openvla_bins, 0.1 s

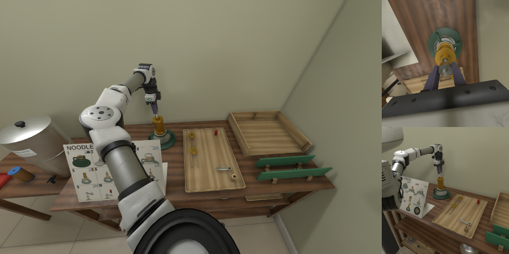R -209 -100 751, 0 73 69, -4 -69 73, 29. Base. Camera 704, 0 -73 -68

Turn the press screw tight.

128 128 128 128 158 156 54 128 128 128
